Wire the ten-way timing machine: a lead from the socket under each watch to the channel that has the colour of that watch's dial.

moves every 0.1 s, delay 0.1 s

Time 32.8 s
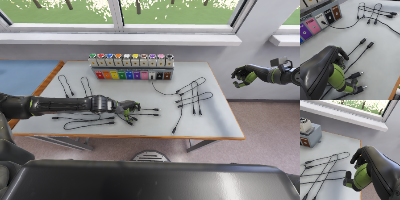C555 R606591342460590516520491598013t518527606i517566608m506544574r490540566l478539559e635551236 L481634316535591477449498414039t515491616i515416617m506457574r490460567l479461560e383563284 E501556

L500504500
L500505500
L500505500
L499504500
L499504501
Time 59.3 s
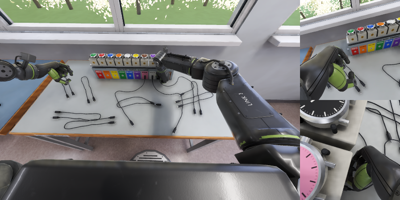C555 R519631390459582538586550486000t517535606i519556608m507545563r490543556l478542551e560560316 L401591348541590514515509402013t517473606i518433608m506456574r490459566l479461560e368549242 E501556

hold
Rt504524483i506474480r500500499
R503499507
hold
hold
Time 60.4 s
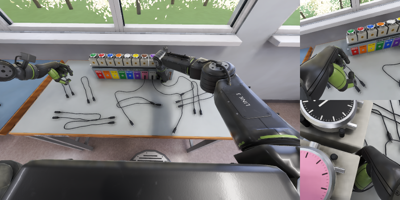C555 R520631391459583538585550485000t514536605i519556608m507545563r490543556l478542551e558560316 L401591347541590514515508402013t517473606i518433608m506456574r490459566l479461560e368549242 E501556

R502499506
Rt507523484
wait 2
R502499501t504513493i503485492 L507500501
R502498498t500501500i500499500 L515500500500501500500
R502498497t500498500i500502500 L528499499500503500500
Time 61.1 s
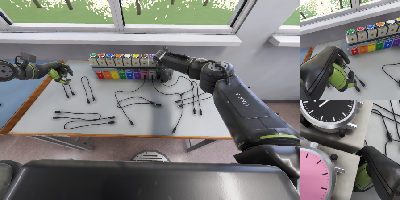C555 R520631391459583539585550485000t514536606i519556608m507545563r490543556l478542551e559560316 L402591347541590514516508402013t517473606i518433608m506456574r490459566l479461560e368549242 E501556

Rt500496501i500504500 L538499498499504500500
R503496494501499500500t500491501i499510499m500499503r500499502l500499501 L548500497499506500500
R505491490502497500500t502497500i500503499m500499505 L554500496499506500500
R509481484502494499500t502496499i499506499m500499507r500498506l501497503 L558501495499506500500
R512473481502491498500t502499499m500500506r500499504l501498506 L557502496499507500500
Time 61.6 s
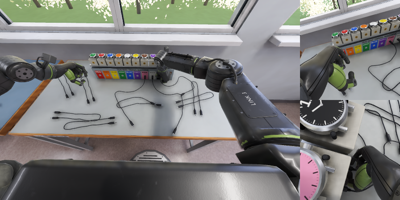C555 R521629388458582539586550487011t514528607i518564608m507544566r490542557l478541551e564558314 L423592346542590509507507400013t517473606i518433608m506456574r490459566l479461560e369551248 E501556

R515465481502487496500m500500505l501499504e533473495 L557504497499507500500
R517460482502485495500t501499500m500500504r500498504l500500502e530469493 L556505497499507500500
R521458483502484494500l500500502 L556507497499508500500e514511539
R526461483501483493500 L555509497499508500500e517511540
R530462483502482493500r500500502 L555509497500509500500
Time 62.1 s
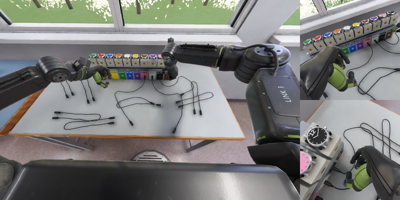C555 R528611379456584533590543510013t517527606i517567608m507543573r490540563l478539556e582544311 L453595344543590502494505400013t517473606i518433608m506456574r490459566l479461560e373557267 E501556

R534466481502483493500l501500502 L555513496499510501500
R538470479503483494500 L554516497499510501500
R540475477503483494500r500501501 L552520497499510500500
R542479475504482494500 L549525497498512500500
R544481475504482494500e543495460 L545530497498513500500e531516528
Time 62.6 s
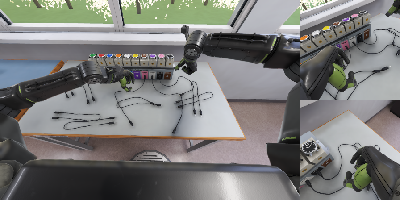C555 R547594368458588523586530540013t517527606i517567608m507543574r490540566l479539559e603534298 L481603342542591492476503403013t517473606i518433608m506456574r490459566l479461560e386565287 E501556

R545484475504483495500e542500455 L538536498498514500500
R545487475505483495500e539506452 L529540499499514501500
R545491475505483495500e537513448 L519542499499512501500
R545493476506483495500e531517447 L511538499499509500500
R544496477506483496500e526518445 L504528499500505500500
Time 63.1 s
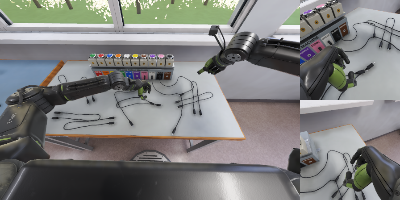C555 R570587355461590518571517568013t517527606i517567608m507543574r490540566l479539559e625536273 L500623341536591479453498412013t517473606i518433608m506456574r490459566l479461560e400574298 E501556

R542498479506483496500 L501517499500503500500
R540500481506482496500 L499508499
R538502484507482496500
R535504488507483497500
R530505491507483498500
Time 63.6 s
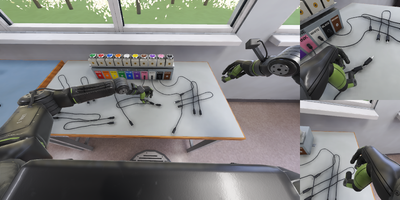C555 R593587344462591517546503589013t517527606i517567608m507543574r490540566l479539559e635547245 L501632341535591476448498415013t517473606i518433608m506456574r490459566l479461560e402578299 E501556

R524506494507484498500
R519506496506487498500
R513504498504491499500
R507502499503494499500
R502500499
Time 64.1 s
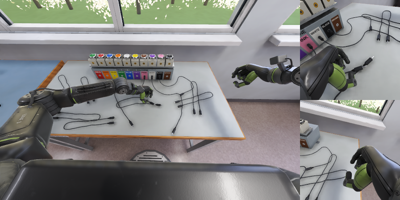C555 R606591342460590517523492597013t517527606i517567608m507543574r490540566l479539559e635552235 L501632342535591476448498415013t517473606i518433608m506456574r490459566l479461560e402578299 E501556

R500499499
R499499499500500500500
hold
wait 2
R498498499 L498499499
R496498498
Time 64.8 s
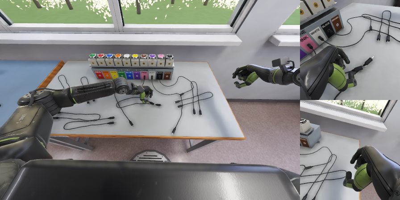C555 R607591342460590517520491597013t517527606i517567608m507543574r490540566l479539559e635552235 L501632342535591476448498415013t517473606i518433608m506456574r490459566l479461560e402578299 E501556

L498499499
hold
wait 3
L500500499
L502501498
L503502497
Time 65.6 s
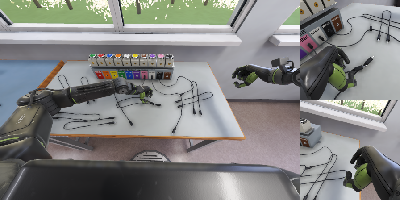C555 R606591342460590517520491597013t517527606i517567608m507543574r490540566l479539559e635552235 L501632342535591476448498415013t517473606i518433608m506456574r490459566l479461560e402578298 E501556

L503502496501501500500
L503502496
L503502496500501500500
L503502497
L503502497500501500500
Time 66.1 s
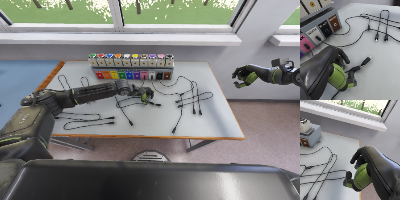C555 R606591342460590517520491597013t517527606i517567608m507543574r490540566l479539559e635552235 L503634340535591476447498415013t517473606i518433608m506456574r490459566l479461560e403579299 E501556

L503502497
L503502497
L503502497500501499500
L503502497
L503503497
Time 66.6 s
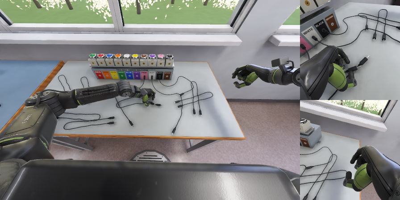C555 R606591342460590517520491597013t517527606i517567608m507543574r490540566l479539559e635552235 L505635339535591476446498416013t517473606i518433608m506456574r490459566l479461560e405581299 E501556

L502503498
L500504499
L499504499
L499505499
L499505499
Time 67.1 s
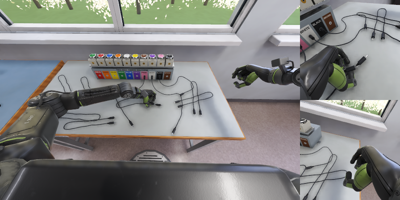C555 R606591342460590517520491597013t517527606i517567608m507543574r490540566l479539559e635552235 L506638339535590475446498416013t517473606i518433608m506456574r490459566l479461560e406582299 E501556

L499504499
L499504499
L499504499
L499499499
hold
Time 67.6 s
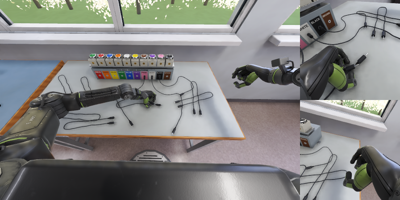C555 R606591342460590517520491597013t517527606i517567608m507543574r490540566l479539559e635552235 L506640339535590476446499416013t517473606i518434607m506456574r490459566l479461560e406583299 E501556

Li499500500
L499499499
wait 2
L498500499t500495500i500505500
hold
L499501499i501505500
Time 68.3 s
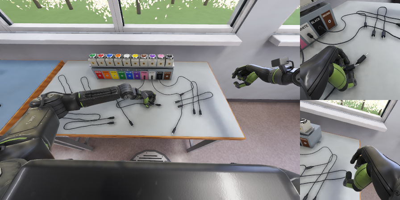C555 R606591342460590517520491597013t517527606i517567608m507543574r490540566l479539559e635552235 L506640339535590476446499416012t517472606i517434608m506456574r490459566l479461560e406583299 E501556

Li501505500
Li501505500
Lt500499500
Lt500497500i500504500
Lt501500500i499500500
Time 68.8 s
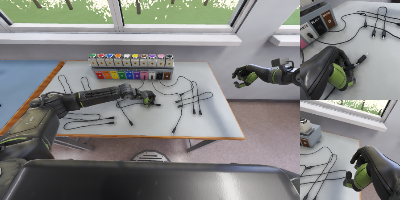C555 R606591342460590517520491597013t517527606i517567608m507543574r490540566l479539559e635552235 L506640339535590476446499416004t517468606i519442607m506456574r490459566l479461560e406583299 E501556

Lt501495497i501505497m500500499r500500499l500500499
Lt501489494i502511494m500500497r500500497l501500497
L499500499t502484491i503515491
Lt501488495i502511495m500500497r500500497
Lt501493498i501507498m500500497r500500497l501500497
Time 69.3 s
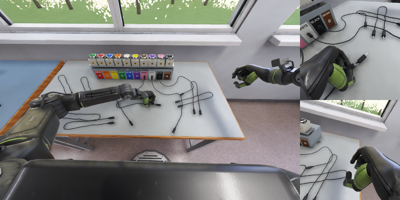C555 R606591342460590517520491597013t517527606i517567608m507543574r490540566l479539559e635552235 L506640339535590476446498416000t518465605i519444606m506456571r490459563l479461557e406583299 E501556

Lt501494498m500500497
Lt501491496i501509496m500500497r500500497
Lt501489495i502510495m500500497r500500497l500500498
L499499499t502487493i503512493m500500497l500500498
L499493499t502485492i503514492m500500497r500499497
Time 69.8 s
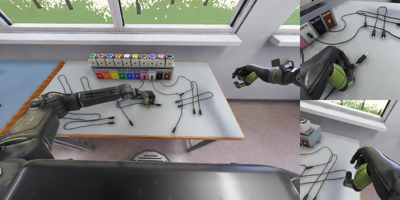C555 R606591342460590517520491597013t517527606i517567608m507543574r490540566l479539559e635552235 L506640339535590476446498416001t518466606i519444607m506456567r490460559l479461554e406583299 E501556

L499486499t502486493i503513493m500500497l500499498
L499479501500498501500t501490496i502509496
L497476503500495501500t501492497i502507497m500499498r499499499
L495478505499490502500r499499499l500499499
L493482507497486503500i501508496
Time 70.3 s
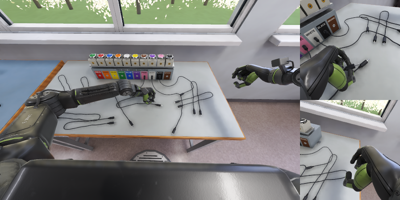C555 R606591342460590517520491597013t517527606i517567608m507543574r490540566l479539559e635552235 L505632340535591477450497413001t517466606i520443608m506456563r490458557l479460551e405581299 E501556

L493487509496484503500r500499499
L492492510496483503500
L491494510497481503500
L491495510497481502500
L491496510496481502500e505499504
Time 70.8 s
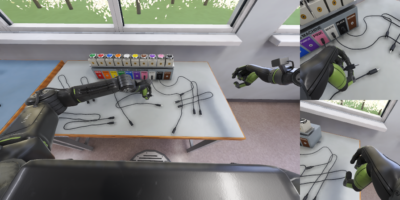C555 R606591342460590517520491597013t517527606i517567608m507543574r490540566l479539559e635552235 L501627345537591483480489403001t517466606i519444608m506455562r490458556l478459551e406580300 E501556

L490496510495481502500e507497506
L491496510495482502500e507498505
L491496510496482501500e508499505
L490497510496481501500
L490497510496481501500
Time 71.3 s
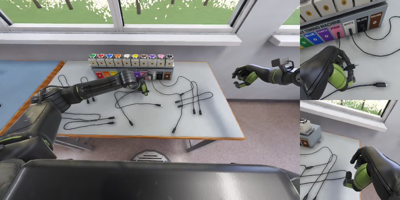C555 R606591342460590517520491597013t517527606i517567608m507543574r490540566l479539559e635552235 L497625351540591488515480403001t517466606i519444608m506455562r490458556l478459551e409579302 E501556

L491497510495482501500
L491498511495482500500
L491498510496481499500
L490499510496481499500
L490500510496481499500
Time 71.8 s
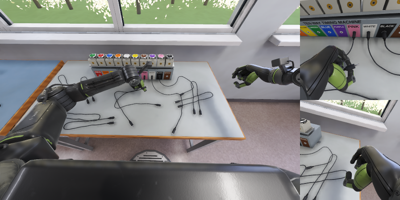C555 R606591342460590517520491597013t517527606i517567608m507543574r490540566l479539559e635552235 L492624358543590494547472416001t517466606i519444608m506455562r490458556l478459551e413580304 E501556

L491500510496482499500
L490500510496481499500e509498505
L490500510496481498500
L490500510496481498500
L491502510496482498500
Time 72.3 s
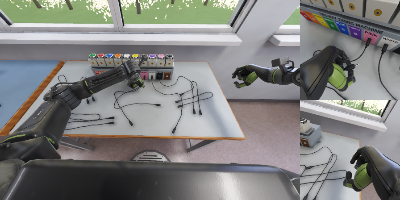C555 R606591342460590517520491597013t517527606i517567608m507543574r490540566l479539559e635552235 L488625363546589502570465437001t517466606i519444608m506455562r490458556l478459551e417580306 E501556

L491502510496482497500
L490502510497481497500
L490502510497481497500
L490503510497481496500
L491504510498482496500
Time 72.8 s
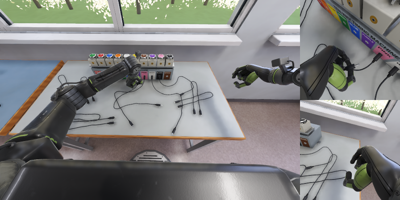C555 R606591342460590517520491597013t517527606i517567608m507543574r490540566l479539559e635552235 L483626370549586513585457470001t517466606i519444608m506455562r490458556l478459551e422581307 E501556

L491504511498483496500e508499503
L492505512498485497500
L494504513499488498500
L496504511500492498500
L497502508
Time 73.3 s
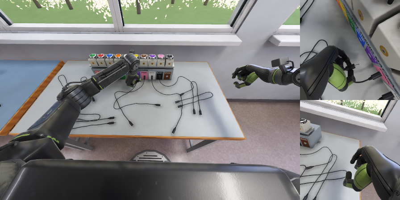C555 R606591342460590517520491597013t517527606i517567608m507543574r490540566l479539559e635552235 L480629377549584523587451494001t517466606i519444608m506455562r490458556l478459551e426582308 E501556

L498501504500499500500
hold
hold
hold
L499499502499498500500
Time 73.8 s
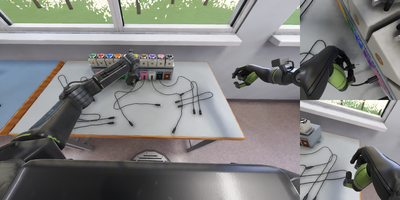C555 R606591342460590517520491597013t517527606i517567608m507543574r490540566l479539559e635552235 L479630379548584524587451497001t517466606i519444608m506455562r490458556l478459551e428582309 E501556

L499500505498496499500
L500501509497494499500
L499502511497493500500
L499501510498495500500
L499499508
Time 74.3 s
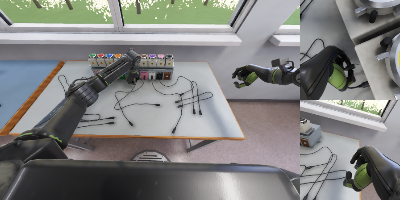C555 R606591342460590517520491597013t517527606i517567608m507543574r490540566l479539559e635552234 L479631384547585525586450508001t517466606i519444608m506455562r490458556l478459551e433580311 E501556

L499498507500499500500
L499498506
L499499504
L499499503
hold
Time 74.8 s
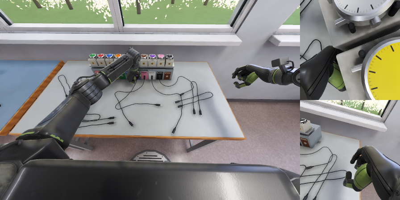C555 R606591342460590517520491597013t517527606i517567608m507543574r490540566l479539559e635552235 L479631387546585525586450509001t517466606i519443608m506455562r490458556l478459551e438578312 E501556

Lt501490495i501510494r500499500l500499500
Lt502488494i502511493
Lt502487493i503513492
Lt503483490i503516489
L501498503500499499500t504476484i502522483m500500501
